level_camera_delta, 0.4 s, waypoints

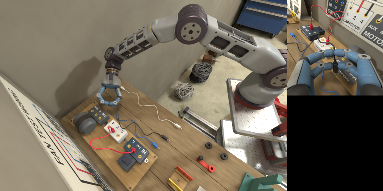R -196 548 352, -11 44 -89, -95 -30 -3, 0, tips 18 -8 131, 18 6 131, -18 13 129, -18 -12 129. Base. Camera 655, -4 80 60, 100 5 0

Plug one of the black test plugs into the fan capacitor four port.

R504487459462509480501t500508495i500488492m500490495r500509495 B500500500
